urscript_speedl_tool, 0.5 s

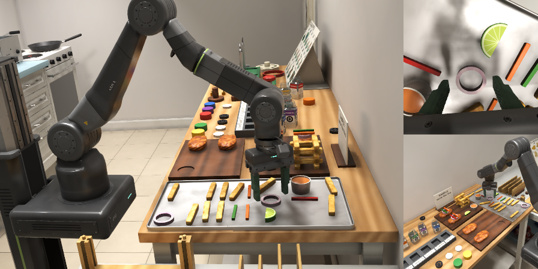R 124 547 1038, -1 100 0, -94 -1 -33, 67. Base. Camera 580, -3 34 94, 100 9 0

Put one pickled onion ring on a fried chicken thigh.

speedl(in_tool([-0.002, 0.001, 0.027, 0.00, 0.00, 0.00]), a=5)
rq_move(119)
set_base([0.000, 0.000, 0.000])
